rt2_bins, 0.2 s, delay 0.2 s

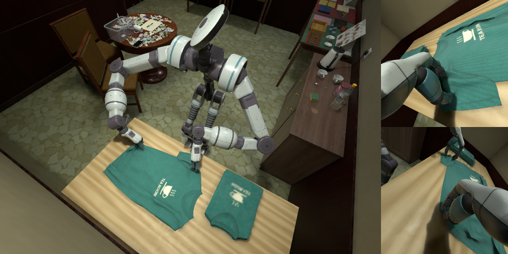R 595 -241 821, 0 -1 -100, 1 100 -1, 0, tips 12 52 150, 28 66 153, 5 73 154. L 509 191 830, 3 2 -100, -85 -52 -3, 58, tips 21 -19 154, 30 -97 155, 6 -97 155. Base. Camera 985 370 2012, -51 -24 -83, -49 87 5

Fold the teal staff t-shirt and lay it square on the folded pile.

0 128 128 128 128 128 128 255 128 128 128 128 128 128 128 128 128 128 128 126 128 128 128 130 128 128 128 128 128 128 128 128 128 128 128 128
